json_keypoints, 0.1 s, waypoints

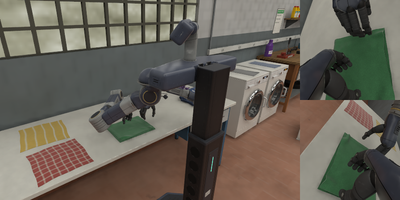R 410 -39 901, 0 0 -100, 15 99 0, 59, tips 15 10 124, 22 84 125, 4 84 125, -13 84 122, -27 86 110. L 466 115 897, -10 13 -99, -44 88 16, 59, tips 14 -10 124, 21 -84 125, 4 -84 125, -13 -84 121, -27 -86 110. Base. Camera -634 794 1611, 71 -58 -40, -63 -78 0
{"right": {"points": [410.1, -38.8, 1021.3, 403.8, -77.9, 901.3, 415.6, 0.4, 901.3], "thumb": [15.1, 9.9, 124.2], "index": [21.5, 84.4, 125.3], "middle": [3.8, 83.7, 124.9], "ring": [-12.8, 84.2, 121.7], "little": [-27.3, 86.4, 109.6]}, "left": {"points": [478.0, 99.3, 1014.9, 448.6, 150.3, 903.1, 483.6, 80.4, 890.1], "thumb": [14.5, -9.8, 124.5], "index": [20.8, -84.0, 125.5], "middle": [3.8, -84.0, 125.2], "ring": [-12.9, -84.4, 121.4], "little": [-27.2, -86.3, 109.5]}, "base": [0.0, 0.0, 0.000]}

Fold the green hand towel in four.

{"right": {"points": [410.3, -39.8, 1021.7, 403.8, -78.8, 901.6, 416.0, -0.3, 901.7], "thumb": [15.2, 10.0, 124.2], "index": [21.5, 83.9, 125.3], "ring": [-12.7, 83.5, 121.7], "little": [-27.2, 86.3, 109.6]}, "left": {"points": [511.1, 56.0, 1013.8, 492.8, 105.4, 898.9, 515.4, 30.0, 890.2], "thumb": [14.6, -9.9, 124.5], "index": [20.8, -82.9, 125.5], "middle": [3.8, -82.4, 125.3], "ring": [-12.8, -83.4, 121.5], "little": [-27.1, -86.3, 109.5]}, "base": [-0.1, 0.3, 0.000]}
